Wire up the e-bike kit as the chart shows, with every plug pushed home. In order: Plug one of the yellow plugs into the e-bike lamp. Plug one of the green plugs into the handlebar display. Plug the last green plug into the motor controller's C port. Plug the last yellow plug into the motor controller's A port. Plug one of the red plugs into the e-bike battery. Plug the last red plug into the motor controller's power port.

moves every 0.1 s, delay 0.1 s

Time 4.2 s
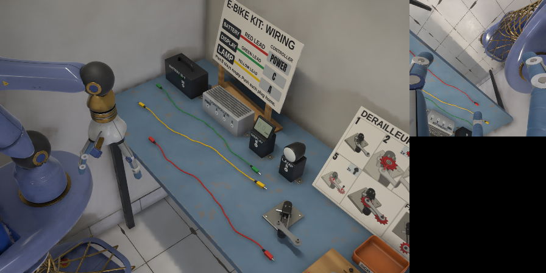C543 R443689434500600500418500558142t500418647i571541647m429541647e361631437

hold
R500498500
R500492500e500492500
R500484500e500483500
R500477500e500478500
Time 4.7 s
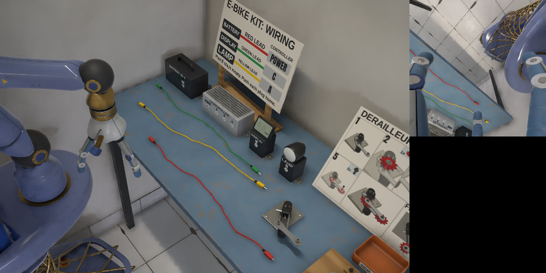C543 R443687434500600500418500558142t500418647i571541647m429541647e361630437

R500473500e501478500
R500474500e501478500
R500478500e500478500
R500478500e500478500
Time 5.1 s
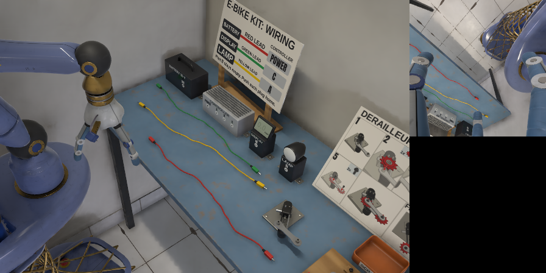C543 R443676434500600500418500558142t500418647i571541647m429541647e361620437

R500479500e500478500
R500478500e500478500
R500480500e500478500
R500486500e500480500
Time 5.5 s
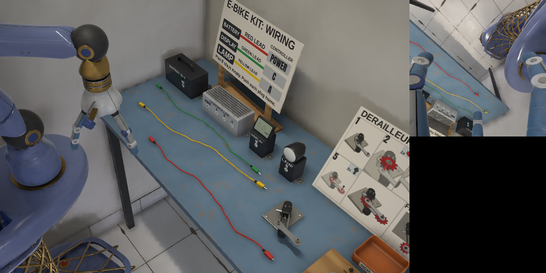C543 R443667434500600500418500558142t500418647i571541647m429541647e361611437

R500494500e500489500
hold
hold
hold
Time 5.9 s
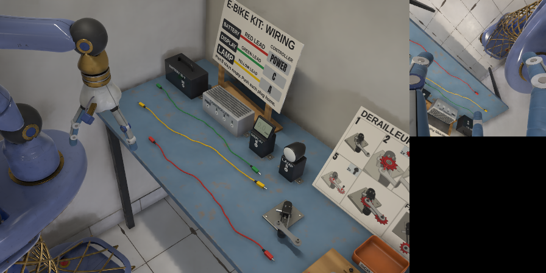C543 R443664434500600500418500558142t500418647i571541647m429541647e361606437

hold
B500497496
B502488485
B503476470
B504464457
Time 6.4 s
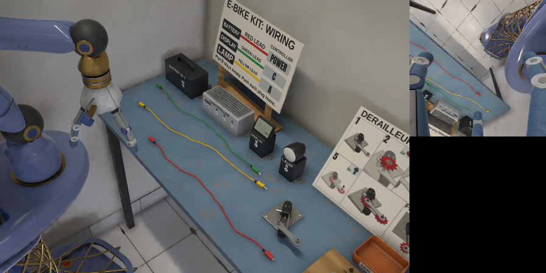C543 R445664430501600500420500560142t500418647i571541647m429541647e362606436

B504457448
B504454443
B504454443
B504459449
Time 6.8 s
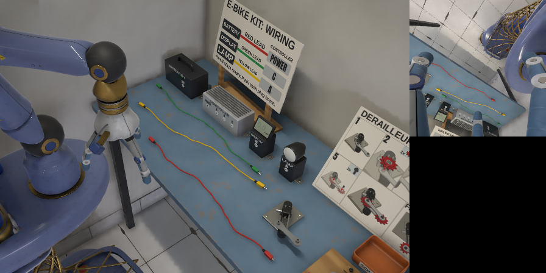C543 R457664408500600500430500572142t500418647i571541647m429541647e375606427

B504468460
B503479475
hold
hold
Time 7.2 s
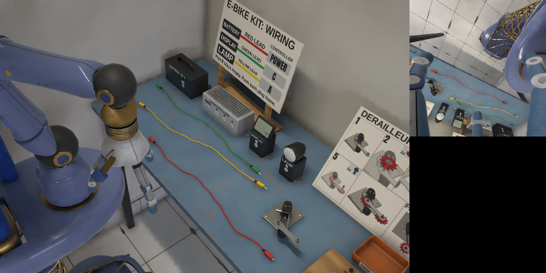C543 R462664393500600500438500578142t500418647i571541647m429541647e384606419

hold
hold
hold
hold
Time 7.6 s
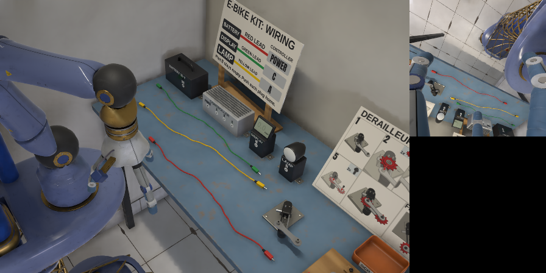C543 R462664393500600500438500578142t500418647i571541647m429541647e384606419

R508506508503507497500t500501500i499500500m501500500
R518512516506514494500t500507500i494497500m506497500
R526518525508521492500t500512500i490494500m510494500
R530521530509525490500t500511500i490494500m510494500
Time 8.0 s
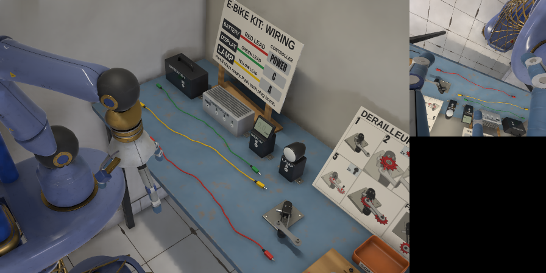C543 R467668398506600505449499586139t500422647i567539647m433539647e385605420

R531522530510526490500t500509499i491495499m509495499
R529520528510525492500t500506500i491495500m509495500
R526518525509523494500t500505500i490494500m509494500
R524517524509522495500t500505500i490494500m510494500
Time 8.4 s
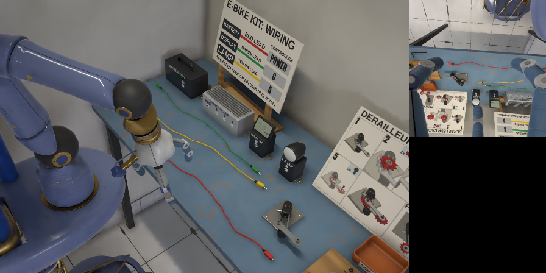C543 R480677411521597514483490598113t500434647i555532647m445532647e389604423

R526518525510523495500t500507500i490494500m510494500
R528520527510525495500t500508500i490494500m510495500
R527519526509523496500t500508500i490494500m510494500
R524517524508521497500t500508500i490494500m510494500
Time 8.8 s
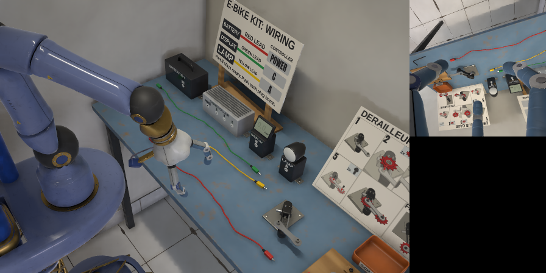C543 R492685422532593517516477596090t500442647i543525647m456525647e395602427

R526518526508523496500t500508500i490494500m510494500
R529521530509525496500t500509500i489494500m511494500
R528519528508524496500t500510500i490494500m511494500
R525517524507521496500t500512500i495497500m505497500
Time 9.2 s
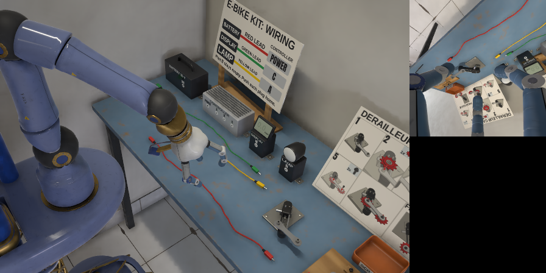C543 R503693433541590516546465582065t500452647i532518647m468518647e403601433

R525519526507522495500t500512500i496498500m504497500
R527522529508525494500t500512500m502499500
R524520527507523493500t500503499i493496498m507496498
R520517522506520493500t500510496i483490493m517491493
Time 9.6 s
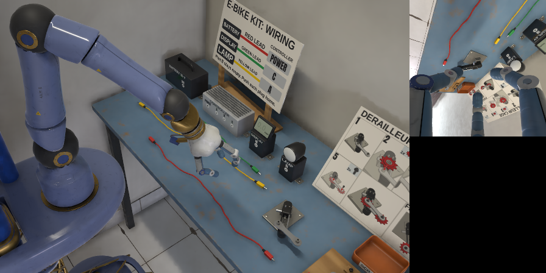C543 R515701444551586509567454558047t500467647i527515647m473515647e414601440

R519519521507522492500t500501500i499499500m501500500
R520522523508524490500t500508499i495497498m505497498
R517520522508521489500t500499502i509506503m491505503
R513518518509518490500
